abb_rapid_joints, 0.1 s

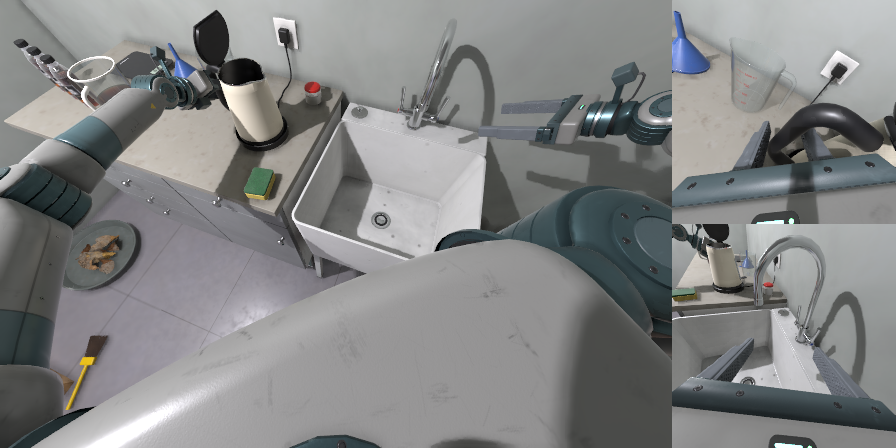R joints 93 125 -103 116 -48 33 -58, 393 -612 1077, 82 30 -50, 34 -94 0, 110. L joints 74 16 -80 55 -97 25 25, 930 -6 1005, 64 -58 -50, -33 -80 50, 50. Torso joints 769. Camera 114 -29 1474, 40 -19 -90, -42 -91 0
T_ROB_R: MoveAbsJ [92.5,124.6,-103.5,116.3,-48.3,32.6,-57.7], vmax, fine, tool0;
T_ROB_R: g_MoveTo 110.2;
T_ROB_L: MoveAbsJ [74.0,16.1,-80.2,54.6,-97.0,25.3,25.4], vmax, fine, tool0;
T_ROB_L: g_MoveTo 50.3;
Set_torso [769.5];

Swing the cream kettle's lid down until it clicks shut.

T_ROB_R: MoveAbsJ [92.6,124.7,-103.5,116.3,-48.3,32.7,-57.8], vmax, fine, tool0;
T_ROB_L: MoveAbsJ [73.5,15.7,-79.0,53.5,-94.1,26.7,23.6], vmax, fine, tool0;
T_ROB_L: g_MoveTo 46.0;
